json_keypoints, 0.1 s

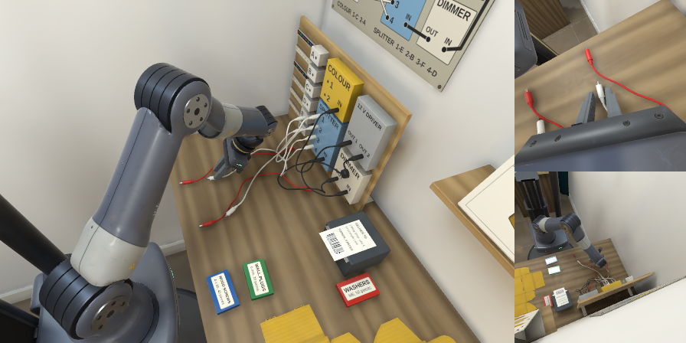R 365 330 29, -56 11 -82, 18 98 0, 21. Base. Camera 267 -258 719, 24 61 -76, 94 -33 2
{"arm": {"points": [432.8, 317.1, 127.9, 361.6, 309.8, 29.5, 369.1, 349.6, 29.5]}, "base": [0.0, 0.0, 0.000]}

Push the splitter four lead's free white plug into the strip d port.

{"arm": {"points": [426.8, 317.8, 117.4, 355.8, 310.6, 18.8, 363.3, 350.5, 18.9]}, "base": [0.1, 0.0, 0.000]}
